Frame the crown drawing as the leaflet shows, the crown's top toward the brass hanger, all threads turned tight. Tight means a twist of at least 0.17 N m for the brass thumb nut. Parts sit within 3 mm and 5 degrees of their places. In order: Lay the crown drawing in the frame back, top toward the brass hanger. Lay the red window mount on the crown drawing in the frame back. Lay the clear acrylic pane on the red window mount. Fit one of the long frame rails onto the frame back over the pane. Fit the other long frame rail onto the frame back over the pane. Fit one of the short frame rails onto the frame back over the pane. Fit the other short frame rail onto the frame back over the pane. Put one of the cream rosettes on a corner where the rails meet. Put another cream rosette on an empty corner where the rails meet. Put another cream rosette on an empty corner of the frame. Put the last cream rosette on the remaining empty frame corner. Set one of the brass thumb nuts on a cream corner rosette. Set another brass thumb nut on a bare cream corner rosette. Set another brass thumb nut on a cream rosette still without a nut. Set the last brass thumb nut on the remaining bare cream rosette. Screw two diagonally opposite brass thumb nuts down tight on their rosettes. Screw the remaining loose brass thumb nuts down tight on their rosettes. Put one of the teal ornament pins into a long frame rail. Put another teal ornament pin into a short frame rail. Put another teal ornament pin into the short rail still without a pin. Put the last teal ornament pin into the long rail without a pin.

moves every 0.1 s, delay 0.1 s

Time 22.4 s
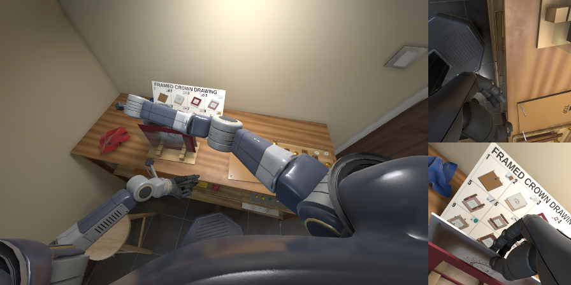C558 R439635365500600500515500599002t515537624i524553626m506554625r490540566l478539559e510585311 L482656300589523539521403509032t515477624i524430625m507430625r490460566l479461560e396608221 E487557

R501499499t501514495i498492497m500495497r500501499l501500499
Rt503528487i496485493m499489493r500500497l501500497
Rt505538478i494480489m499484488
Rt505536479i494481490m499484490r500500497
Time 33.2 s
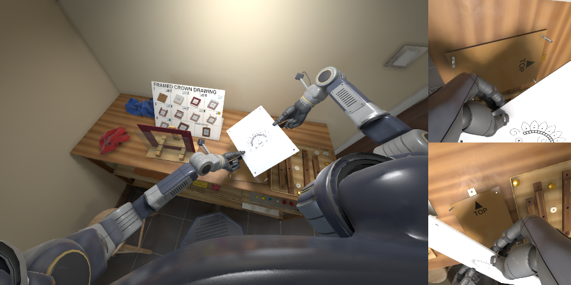C558 R570623353419545464541589519000t515539624i523551625m506552624r490543556l478542550e616573289 L534649329590501543503400497000t515462624i523446625m506446626r490460560l479460554e432626254 E487557

R504516494502507498500t504520492i497488495m500492496 L492506503498506507500r500499498l500499498e492489522
R505521492503509498500t505518493i500488495m502494497 L490508506498508509500
R505524491502510498500t504516494e504511481 L490509507498510511500
R505525490502510497500t502514495i500489496e503510482 L491509507498510511500r499499499l500499499
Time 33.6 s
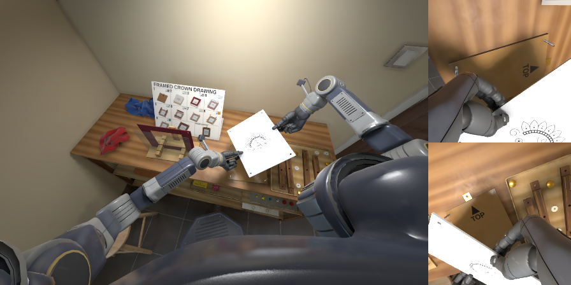C558 R571630352416548473545588517000t516539624i521551626m507552625r490543556l478542550e618577283 L532652331593511535512401499001t515462624i523445625m506447626r490459557l478459552e429622262 E487557

R504525490502510497500i498491497e502511482 L492508507498510511500
R503524490501510497500t501513495i497492497 L492508507498510511500
R502522491501509497500m499494497 L493506507498509509500
R501520492500508497500t501512496 L495505506498507508500
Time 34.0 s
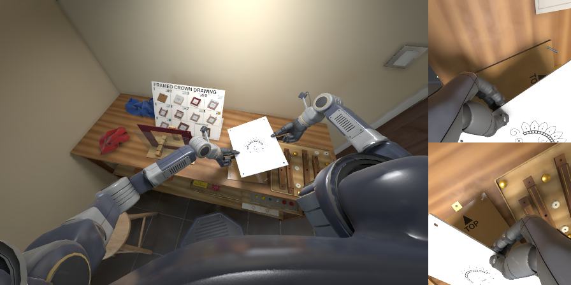C558 R574642349415552487550586511000t516539624i524551626m507552625r490543556l478542550e619582275 L528657333594527519528404499001t515462624i523445625m506446626r490458556l478458551e428615273 E487557

R501521492500508497500 L495508505498507508500
R500526491500508495500 L496512506498508509500
R499529490499509494500e498509492 L496514507498509510500
R499531490499510494500t501511496e497508494 L496515508498509510500
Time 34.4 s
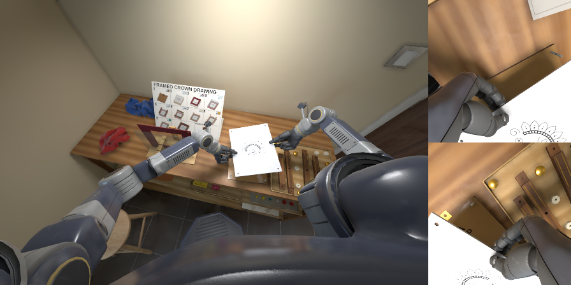C558 R574651347417555496555584506000t516539624i523552626m506553625r490543556l478542550e618587269 L527661336592538509538407498001t515461624i523445625m506446626r490458556l478458551e432610281 E487557

R499529491498509494500 L497513508499509509500
R499524492498507495500 L498510506499507508500
R498518494499505496500 L499508504499505506500
R498511495499503497500 L499505502500503504500
